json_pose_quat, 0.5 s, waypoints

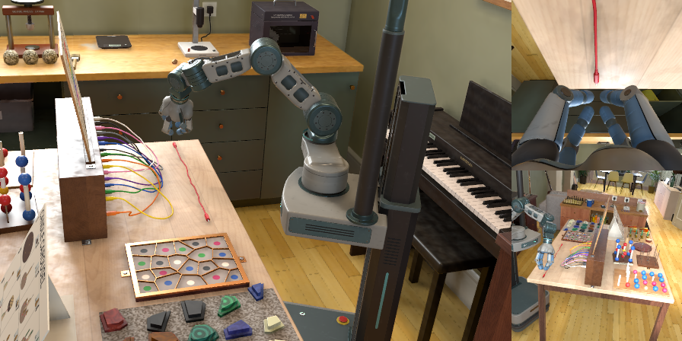R 600 -222 73, 22 -44 -87, 91 -22 35, 22, tips 0 -20 157, 21 0 158, 0 20 157, -21 0 157. Base. Camera 37 1670 925, 12 -88 -45, -98 -17 7
{"arm": {"position": [0.600, -0.222, 0.073], "rotation": [0.254, 0.781, 0.569, -0.041], "gripper": 0.022, "thumb": [0.000, -0.020, 0.157], "index": [0.021, 0.000, 0.158], "middle": [0.000, 0.020, 0.157], "ring": [-0.021, 0.000, 0.157]}, "base": [0.000, 0.000, 0.000]}

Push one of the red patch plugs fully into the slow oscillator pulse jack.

{"arm": {"position": [0.599, -0.221, 0.025], "rotation": [0.247, 0.770, 0.587, -0.034], "gripper": 0.023, "thumb": [0.000, -0.021, 0.157], "ring": [-0.020, 0.000, 0.157]}}
